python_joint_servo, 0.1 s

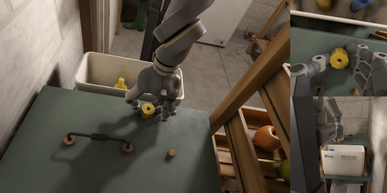R joints -26 53 -18 94 10 42 -125, 635 116 927, 1 -4 -100, -37 93 -4, 39, tips 0 -31 175, 30 27 177, 0 31 178, -30 27 177. Torso joints 907. Camera 980 145 1392, -64 -9 -76, -34 92 17
arm.servo_j([-0.455, 0.929, -0.322, 1.635, 0.179, 0.735, -2.186])
arm.gripper.move(0.039)
arm.move_thumb(0.000, -0.031, 0.175)
arm.move_index(0.030, 0.027, 0.177)
arm.move_middle(0.000, 0.031, 0.178)
arm.move_ring(-0.030, 0.027, 0.177)
torso.move(0.907)

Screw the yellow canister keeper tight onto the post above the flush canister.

arm.servo_j([-0.448, 0.910, -0.321, 1.661, 0.178, 0.725, -2.192])
arm.gripper.move(0.024)
arm.move_thumb(0.000, -0.024, 0.174)
arm.move_index(0.030, 0.024, 0.177)
arm.move_middle(0.000, 0.023, 0.177)
arm.move_ring(-0.030, 0.025, 0.177)
